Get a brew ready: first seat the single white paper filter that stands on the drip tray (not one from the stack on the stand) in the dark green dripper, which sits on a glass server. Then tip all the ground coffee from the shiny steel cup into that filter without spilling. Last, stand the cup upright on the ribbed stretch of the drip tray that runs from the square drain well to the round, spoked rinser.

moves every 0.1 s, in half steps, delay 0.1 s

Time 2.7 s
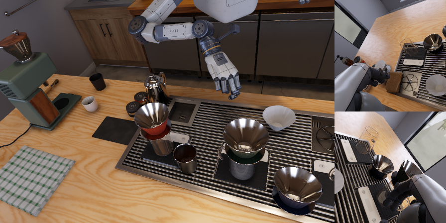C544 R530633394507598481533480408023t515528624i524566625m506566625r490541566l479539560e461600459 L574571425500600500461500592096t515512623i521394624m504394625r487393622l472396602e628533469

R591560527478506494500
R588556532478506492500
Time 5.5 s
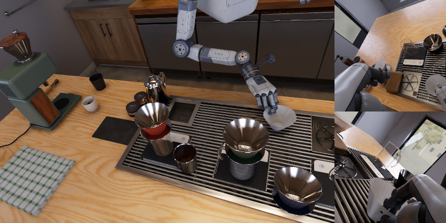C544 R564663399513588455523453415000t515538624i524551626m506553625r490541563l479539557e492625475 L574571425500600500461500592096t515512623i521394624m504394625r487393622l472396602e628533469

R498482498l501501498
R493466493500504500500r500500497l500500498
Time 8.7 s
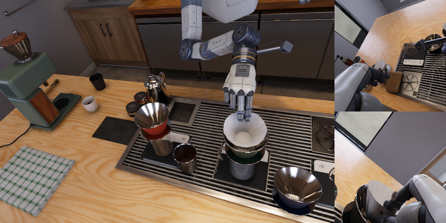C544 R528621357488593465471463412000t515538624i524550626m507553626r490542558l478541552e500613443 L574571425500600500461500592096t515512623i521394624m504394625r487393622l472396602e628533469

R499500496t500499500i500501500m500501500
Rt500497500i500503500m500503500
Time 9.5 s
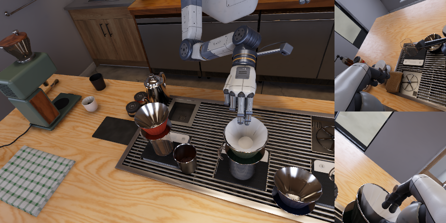C544 R528621356488593465471463412017t515530624i524564627m507562626r490541562l478539556e500613442 L574571425500600500461500592096t515512623i521394624m504394625r487393622l472396602e628533469

Rr500500502l501500502
Rr500500502
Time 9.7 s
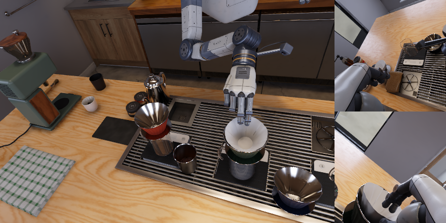C544 R528621356488593465471463412014t515532624i524561626m507561626r490541564l478539558e500613442 L574571425500600500461500592096t515512623i521394624m504394625r487393622l472396602e628533469

hold
Rt500499500i500501500m500501500
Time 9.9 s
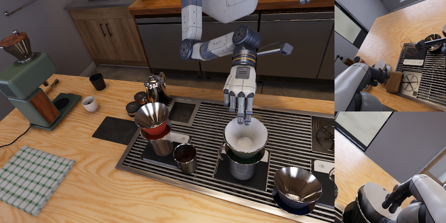C544 R528621356488593465471463412013t515533624i524561626m507561626r490541566l479539559e500613442 L574571425500600500461500592096t515512623i521394624m504394625r487393622l472396602e628533469

R501496504
R501488506
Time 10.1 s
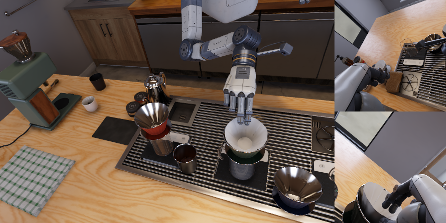C544 R528621356488593465471463412014t515532624i524561626m507561626r490541566l479539559e500613442 L574571425500600500461500592096t515512623i521394624m504394625r487393622l472396602e628533469

R502480510
R503476514498502498500t500495500i500505500m499506500
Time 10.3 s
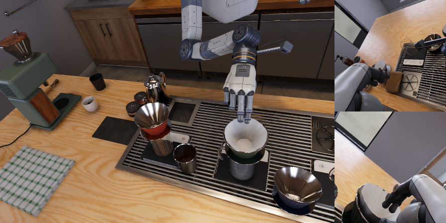C544 R528619357488593465471463412015t515532624i524562626m507562626r490541566l479539559e500613442 L574571425500600500461500592096t515512623i521394624m504394625r487393622l472396602e628533469

R497480517497508494500t500483500i500517500m499517500
R489490518495512493500t500472500i500528500m500526500
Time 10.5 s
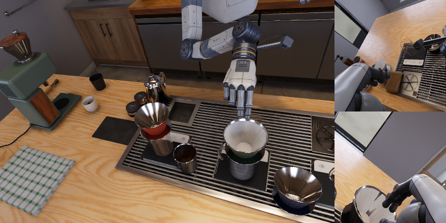C544 R528617359488592464469462413020t515529624i524564626m506565626r490541566l479539559e500612442 L574571425500600500461500592096t515512623i521394624m504394625r487393622l472396602e628533469

R481504516492518491500t500466500i500531500m500531500
R474516511488524488500m500524500
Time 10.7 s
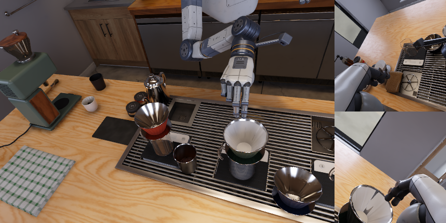C544 R526616361489592462461460417067t515506625i524588626m506587626r490541566l479539559e500614444 L574571425500600500461500592096t515512623i521394624m504394625r487393622l472396602e628533469

R471526510487530486500i500513499
R471530510487530486500t500496499m500506499
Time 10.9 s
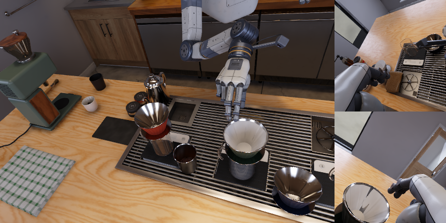C544 R523619362490590458450459424091t515493625i524599626m506600626r490541566l479539559e500616447 L574571425500600500461500592096t515512623i521394624m504394625r487393622l472396602e628533469

R471530510487530486500
R471532510485532485500
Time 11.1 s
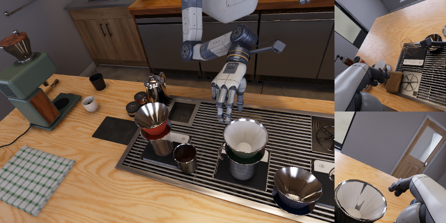C544 R520622363489589455440458432094t515493624i524601625m506601625r490541566l479539559e501618450 L574571425500600500461500592096t515512623i521394624m504394625r487393622l472396602e628533469

R473532509485532485500e506512521
R475530509487530484500
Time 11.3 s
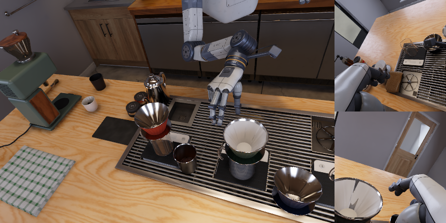C544 R518625364489587452432458439094t515492624i524602625m506602625r490541566l479539559e501619452 L574571425500600500461500592096t515512623i521394624m504394625r487393622l472396602e628533469

R475530509487530484500
R475532509487530486500
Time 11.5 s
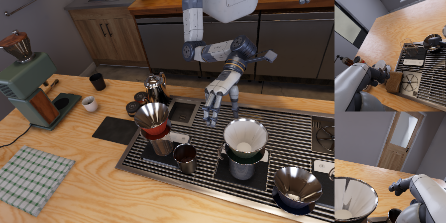C544 R515628365489585449423460450094t515492624i524602625m506602625r490541566l479539559e502620454 L574571425500600500461500592096t515512623i521394624m504394625r487393622l472396602e628533469

R477532508485530487500
R477532508485530485500
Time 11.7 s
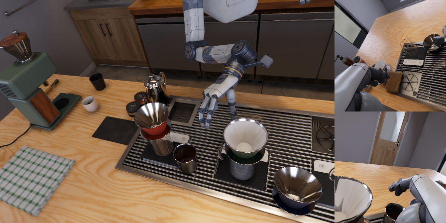C544 R511632366487583445415462464094t515492624i524602625m506602625r490541566l479539559e504622456 L574571425500600500461500592096t515512623i521394624m504394625r487393622l472396602e628533469

R475530509487530484500
R475530507487530484500e504500499
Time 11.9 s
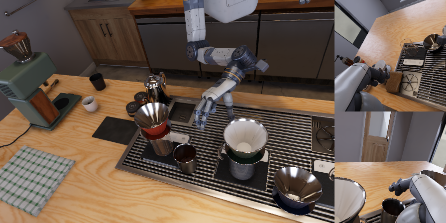C544 R509635366486581443410465473094t515492624i524602625m506602625r490541566l479539559e505622457 L574571425500600500461500592096t515512623i521394624m504394625r487393622l472396602e628533469

R475532507487532484500e497496494
R473532507485532487500e501498496
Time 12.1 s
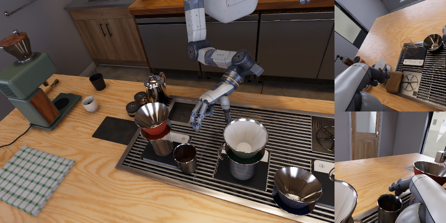C544 R507638367484579441406470485094t515492624i524602625m506602625r490541566l479539559e506623457 L574571425500600500461500592096t515512623i521394624m504394625r487393622l472396602e628533469

R473532507485530487500e508500498
R471534510487530484500e506498497
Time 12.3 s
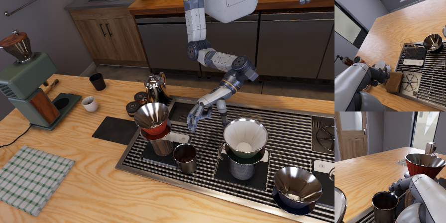C544 R503641368480577439403474498094t515492624i524602625m506602625r490541566l479539559e506622457 L574571425500600500461500592096t515512623i521394624m504394625r487393622l472396602e628533469

R471532508487530484500e498496492
R469532508487530484500e500496492
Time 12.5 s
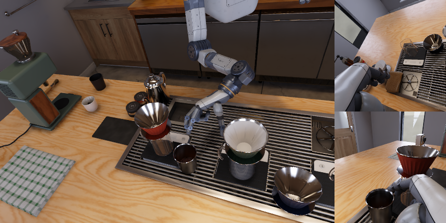C544 R500645369478575437403480510094t515492624i524602625m506602625r490541566l479539559e507622457 L574571425500600500461500592096t515512623i521394624m504394625r487393622l472396602e628533469

R467534508487530484500
R465534507487530484500
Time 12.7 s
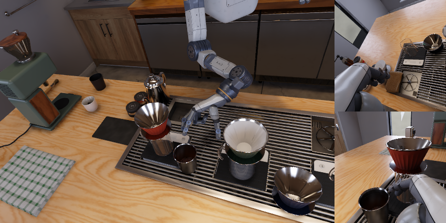C544 R496650370474572436404488525094t515492624i524602625m506602625r490541566l479539559e507622456 L574571425500600500461500592096t515512623i521394624m504394625r487393622l472396602e628533469

R467530506487528486500
R471526506489524488500
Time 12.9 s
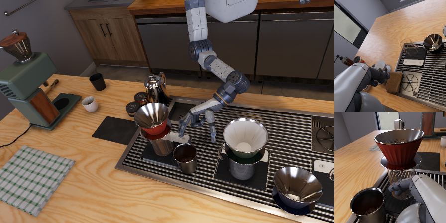C544 R493652370472571436406493534094t515492624i524602625m506602625r490541566l479539559e508621456 L574571425500600500461500592096t515512623i521394624m504394625r487393622l472396602e628533469

R478520504492516491500
R486514503495510495500
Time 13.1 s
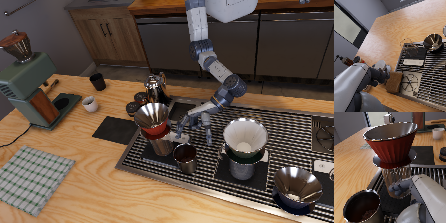C544 R489655371469570435409499542094t515492624i524602625m506602625r490541566l479539559e508621455 L574571425500600500461500592096t515512623i521394624m504394625r487393622l472396602e628533469

hold
R498502500500502500500
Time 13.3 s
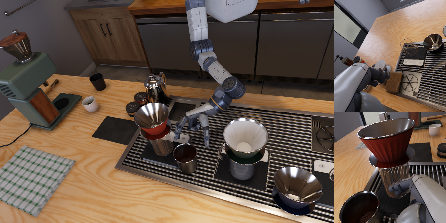C544 R488656371468569435410500544094t515492624i524602625m506602625r490541566l479539559e509621455 L574571425500600500461500592096t515512623i521394624m504394625r487393622l472396602e628533469

hold
hold
R494502491
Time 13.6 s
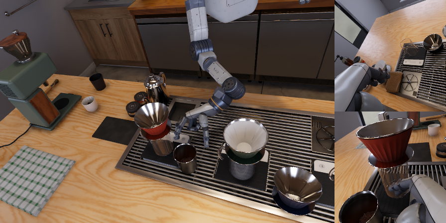C544 R488656371468569435410500544094t515492624i524602625m506602625r490541566l479539559e509621454 L574571425500600500461500592096t515512623i521394624m504394625r487393622l472396602e628533469

R488508478
R481514465
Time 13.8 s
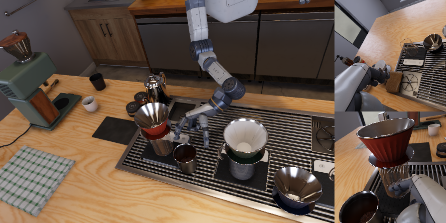C544 R488656370468569435410500544094t515492624i524602625m506602625r490541566l479539559e509621454 L574571425500600500461500592096t515512623i521394624m504394625r487393622l472396602e628533469

R475518456
R475516456
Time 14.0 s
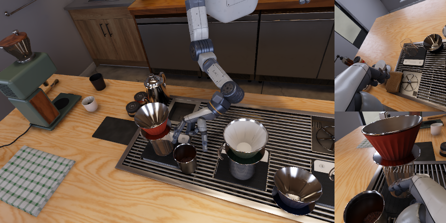C544 R486658367468569435410500544094t515492624i524602625m506602625r490541566l479539559e509619450 L574571425500600500461500592096t515512623i521394624m504394625r487393622l472396602e628533469

R479514463t500507500i500494500m500494500
R485510474t500513500i500488500m500488500
